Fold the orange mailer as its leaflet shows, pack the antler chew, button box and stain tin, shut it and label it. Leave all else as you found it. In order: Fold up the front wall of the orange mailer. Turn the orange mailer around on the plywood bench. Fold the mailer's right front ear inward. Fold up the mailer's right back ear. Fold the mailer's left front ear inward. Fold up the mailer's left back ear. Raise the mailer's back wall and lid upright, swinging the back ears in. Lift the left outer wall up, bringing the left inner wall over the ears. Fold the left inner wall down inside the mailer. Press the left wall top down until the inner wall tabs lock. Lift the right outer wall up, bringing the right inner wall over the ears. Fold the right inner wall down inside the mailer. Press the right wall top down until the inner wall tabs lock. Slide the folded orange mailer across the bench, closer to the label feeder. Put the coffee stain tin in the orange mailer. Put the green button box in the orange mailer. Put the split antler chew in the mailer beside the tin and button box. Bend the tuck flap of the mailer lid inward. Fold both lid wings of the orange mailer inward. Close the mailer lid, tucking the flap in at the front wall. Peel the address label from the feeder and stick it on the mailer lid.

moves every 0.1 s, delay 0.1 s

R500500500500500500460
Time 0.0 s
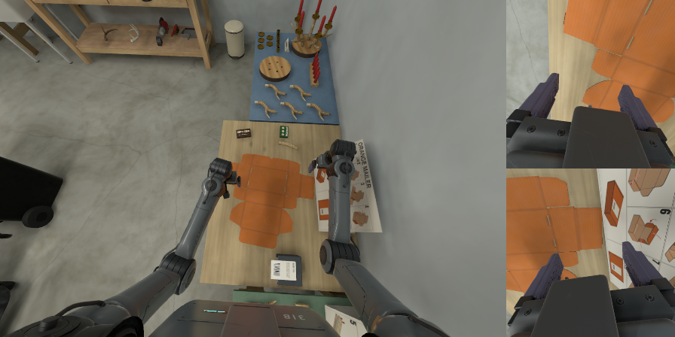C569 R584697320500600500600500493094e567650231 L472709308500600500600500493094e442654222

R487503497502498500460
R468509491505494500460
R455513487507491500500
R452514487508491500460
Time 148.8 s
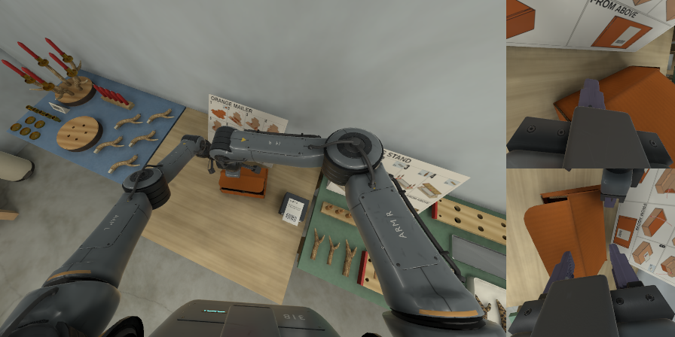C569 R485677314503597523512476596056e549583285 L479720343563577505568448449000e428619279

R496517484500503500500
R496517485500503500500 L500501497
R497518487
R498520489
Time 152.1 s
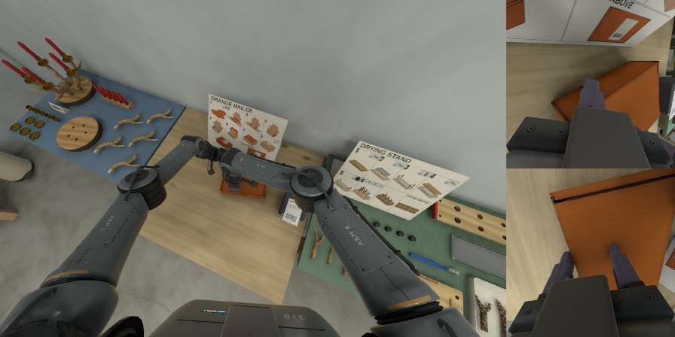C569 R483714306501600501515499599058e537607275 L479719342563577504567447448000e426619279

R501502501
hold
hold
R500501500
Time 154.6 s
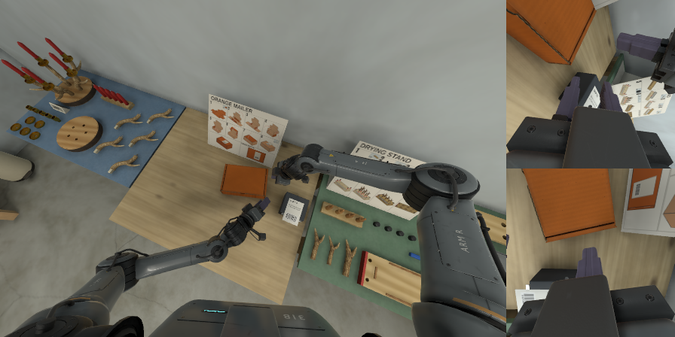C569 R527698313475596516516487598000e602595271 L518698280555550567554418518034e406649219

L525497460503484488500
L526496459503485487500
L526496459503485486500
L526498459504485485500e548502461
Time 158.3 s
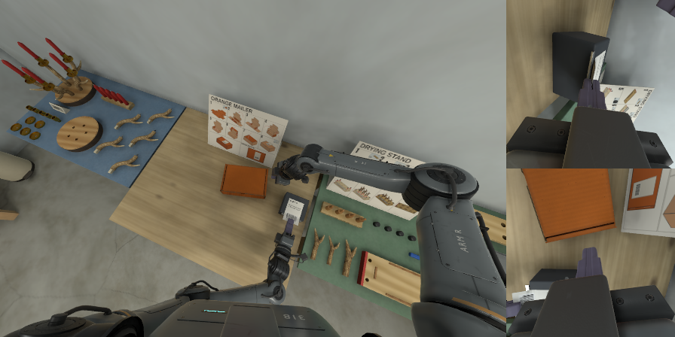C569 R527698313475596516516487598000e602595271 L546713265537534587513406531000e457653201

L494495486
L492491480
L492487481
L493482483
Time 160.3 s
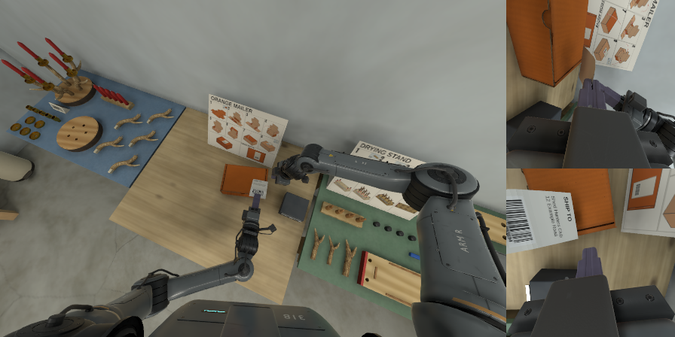C569 R527698313475596516516487598000e602595271 L504696296519527594506404527000e423654211

R488491531 L474503538501496500500
R491493524 L483501524501498500500e494498513
L494500507
hold
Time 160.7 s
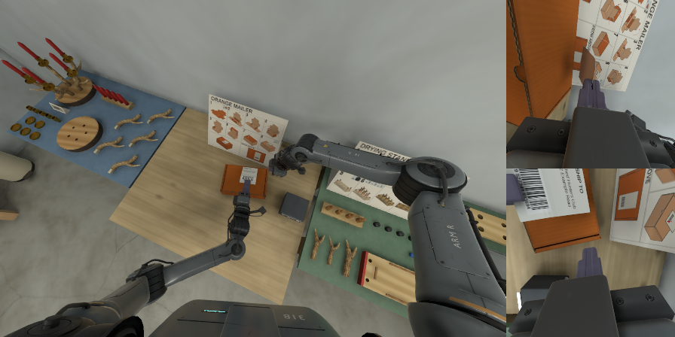C569 R524695323475595516516487598000e596594275 L495697309514526596504403525000e421654216

R501501498
L500500500
L500505499500499500500
L501512496
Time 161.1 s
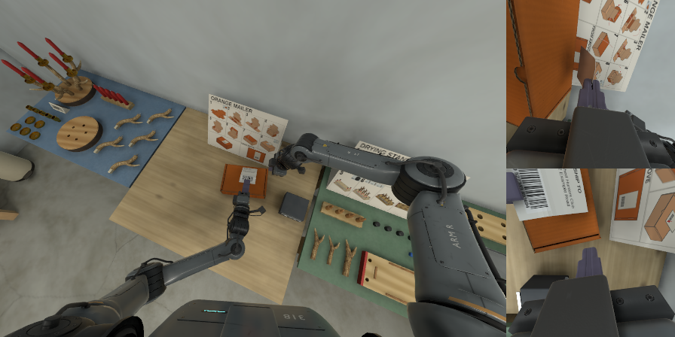C569 R524696322475596516516487598000e596594275 L495697309514526596504403526000e422654215

L502514495
R496501500 L501514496
R478506501 L500514495500499500500
R459511502 L500514494
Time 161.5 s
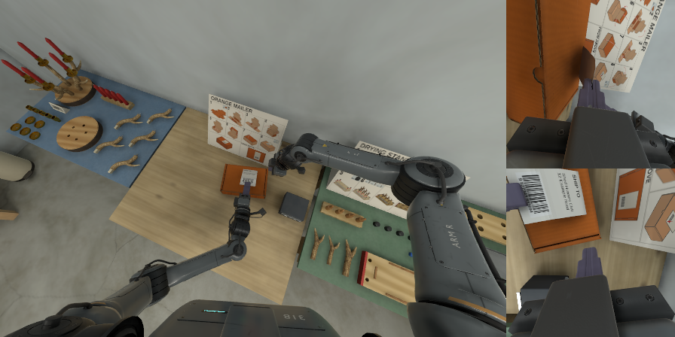C569 R522696323475596516516487598000e593596276 L495703307513526596503403526000e425655214

R450513502e456511511 L498515494
R452514503e455511508 L498514495
R465526502e461517502 L500513497
R479536500e469522496 L501512498
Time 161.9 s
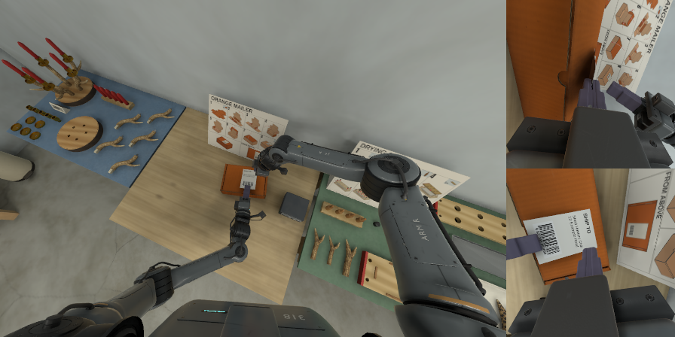C569 R502703324475595516516488598000e574602279 L495710305513526596503403526000e428655213

R491528499e482516495 L501507498
R498514500 L501502499
R501508501
R500507500
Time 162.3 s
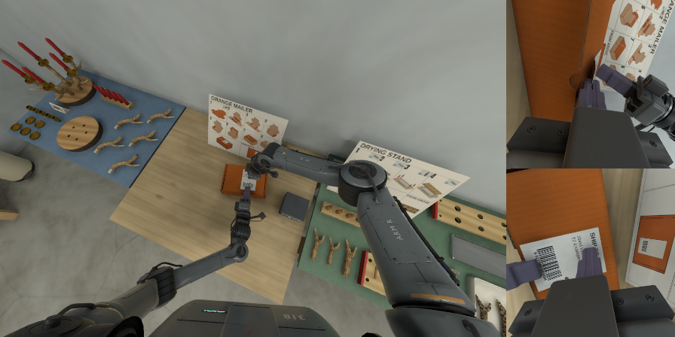C569 R498713324475596516516487598000e568607278 L495712304513526596503403526000e429655213

hold
hold
hold
L500498499500501500514
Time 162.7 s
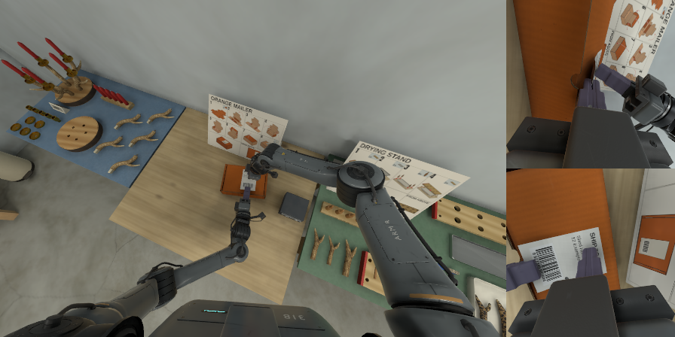C569 R498714324476596516516488598000e568607278 L495712304512526596503403526000e429655213

L500497499
L500497499
L500497498
L498497490
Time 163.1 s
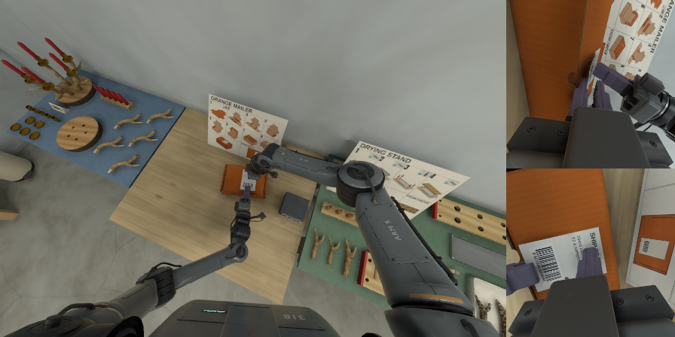C569 R498714324476596516516488598000e568607278 L495711304513526596503403526014e428655212

L494495482500500500540e490499492
L485490481500500500540e479497491
L475484485500500500533e469494491
R501499499 L463480488e459490492
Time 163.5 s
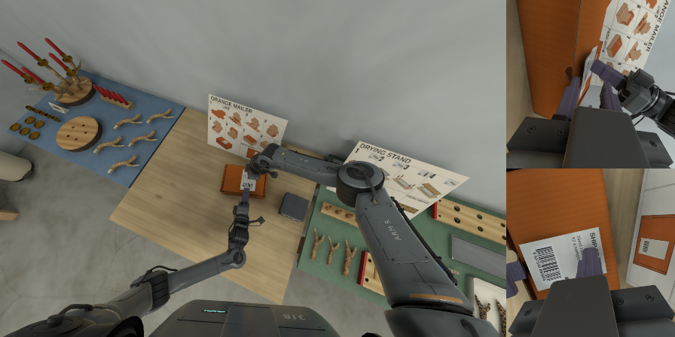C569 R498713324475596516516488598000e567607278 L492706298514525596502403525048e419654209

R501494496 L459475492e455487495
R498494482 L462472497e457484497
R497498470 L465474498e462483497
R498506476 L478485498e478489498
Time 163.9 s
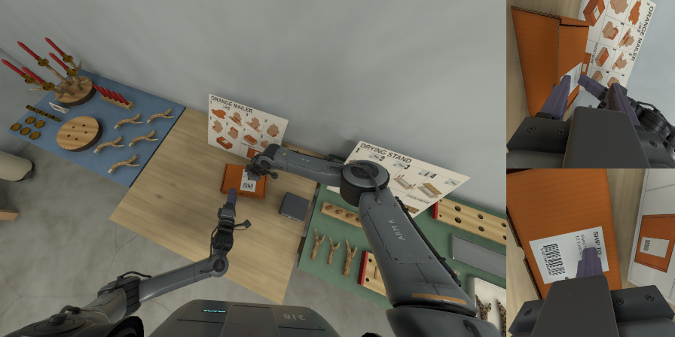C569 R497712318475595516516487598000e572607277 L475695295513526596503403526060e400647207

R499509491 L493495499e494497500
R501500500
R501493498
R497494483
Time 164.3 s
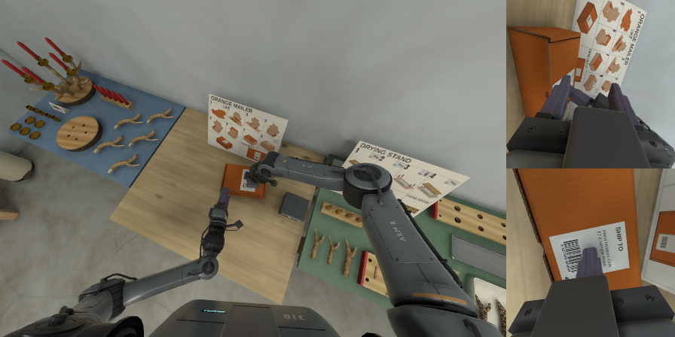C569 R497713314475596516516487598000e573607277 L471693295513526596503403526060e398646207

R496499469
R497506475
R500507491500500500540
R503487501500500500540e506491503
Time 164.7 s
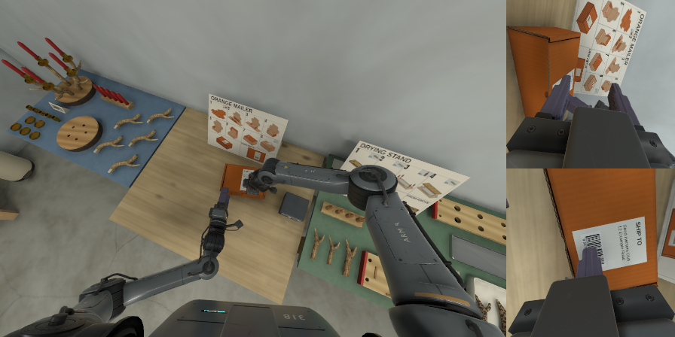C569 R496713305475596516516487598000e576609275 L471693295513526596503403526060e398646207

R508466503500500500540e516479507
R521462504500500500540e527476504
R534470505500500500540e535478499
R539474505500500500534
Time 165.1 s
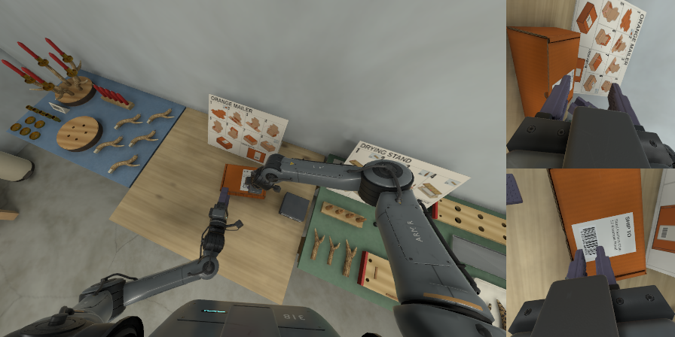C569 R502701306475595517516487598033e587600277 L471693295513526596503403525060e398646207

R540475505
R540475506
R538477506
R522486504
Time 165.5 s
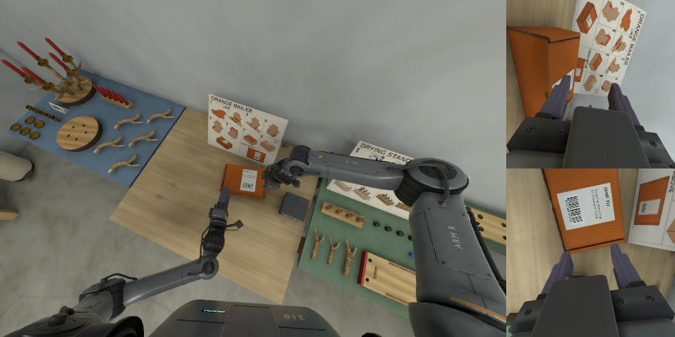C569 R520689308475595517516487598060e603592272 L471693295513526596503403525060e398646207

R507496501
hold
hold
hold
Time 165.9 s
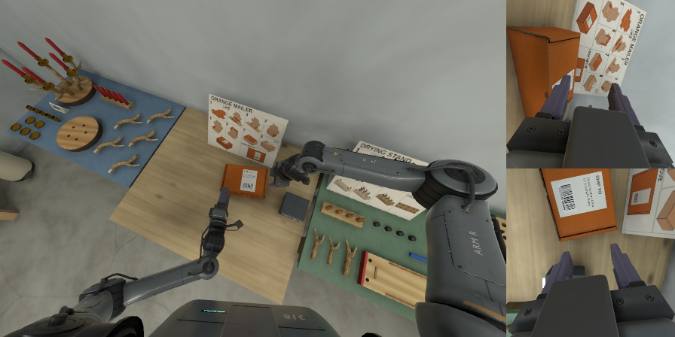C569 R524687309475595517516487598060e604591271 L471693295513526596503403525060e398646207

hold
hold
hold
hold
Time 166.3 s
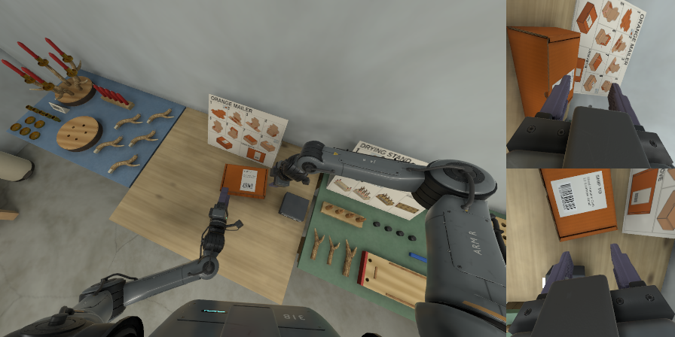C569 R524687309475595517516487598060e604591271 L471693295513526596503403525060e398646207

hold
hold
hold
hold
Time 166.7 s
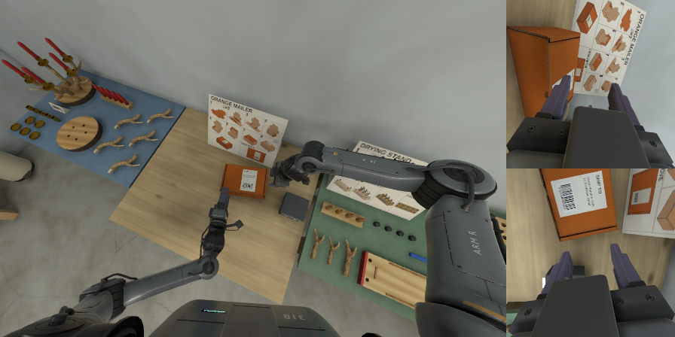C569 R524687309475595517516487598060e604591271 L471693295513526596503403525060e398646207

done
